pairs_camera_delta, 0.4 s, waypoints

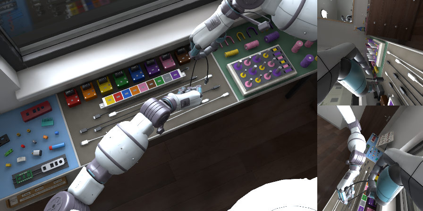R 145 -166 998, 0 37 93, -92 36 -14, 0, tips 23 49 134, 28 65 136, 9 56 79. L 128 -65 1275, 10 -45 89, -98 9 16, 12, tips 21 -35 153, 23 -81 155, 8 -54 93. Base. Camera 1299, 0 -37 -93

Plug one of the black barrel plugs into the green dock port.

R: position x=+0 y=+0 z=+0 thumb thumb_x=+3 thumb_y=+11 thumb_z=-7 index index_x=+2 index_y=-11 index_z=-7 middle middle_x=+0 middle_y=+0 middle_z=-1 | L: position x=+2 y=-10 z=+11 rotation rx=-0.4 ry=-0.5 rz=-0.2 grip=-9 thumb thumb_x=+0 thumb_y=-5 thumb_z=+0 index index_x=+0 index_y=+7 index_z=+0 middle middle_x=+0 middle_y=+0 middle_z=-1 | base forward=+0 left=+0 turn_left=+0.0
